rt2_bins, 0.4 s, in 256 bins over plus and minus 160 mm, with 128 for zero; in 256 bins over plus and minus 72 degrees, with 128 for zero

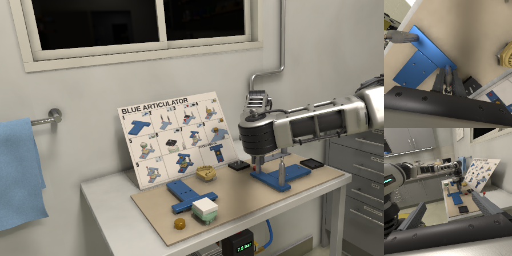R 342 -116 270, 0 99 -15, 100 1 6, 110. L 429 324 71, 0 1 -100, 78 62 1, 17. Base. Camera -372 860 474, 90 -34 -28, -38 -92 -8

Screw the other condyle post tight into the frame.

0 128 128 128 128 128 128 0 129 128 128 128 128 54 255 128 128 128
